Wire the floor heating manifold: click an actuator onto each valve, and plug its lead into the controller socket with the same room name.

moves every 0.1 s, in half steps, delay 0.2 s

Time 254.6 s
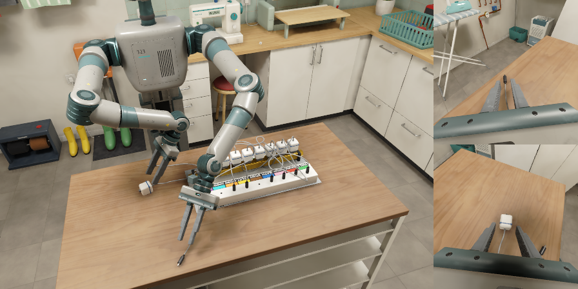C539 R420729482450582471450500587057e380637478 L460731406466564431409497541028e522651520

hold
hold
hold
hold
R500500504 L500498506
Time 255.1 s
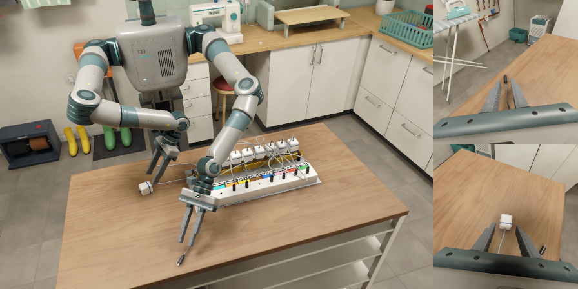C539 R420729482450582471450500587057e380638478 L460732405467563429410500543028e522654520

hold
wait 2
R492508497
R486520493
R477534488
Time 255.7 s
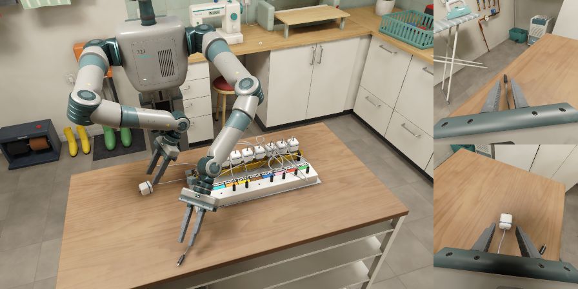C539 R420729482450582471450500587057e380638478 L460732406467563429410500543028e522654520

R473542486
R473540486
R479532491
R486518495
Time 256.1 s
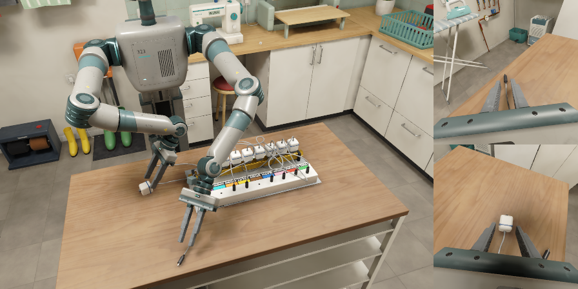C539 R417734480450582471450500587057e377641478 L460732406467563429410500543028e522654520

hold
hold
hold
R500498502500500500460
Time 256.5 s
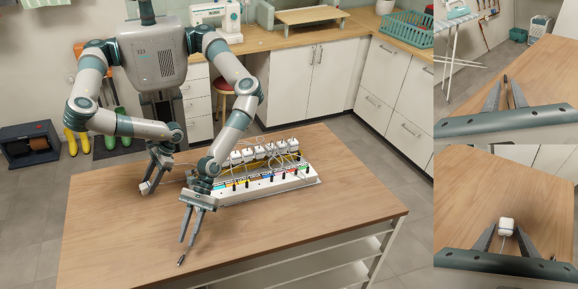C539 R414739478450582471450500587057e375644478 L460732406467563429410500543028e522654520

R500498502500500500460
R500498502500500500460
R500498502500500500490
R500498502500500500490
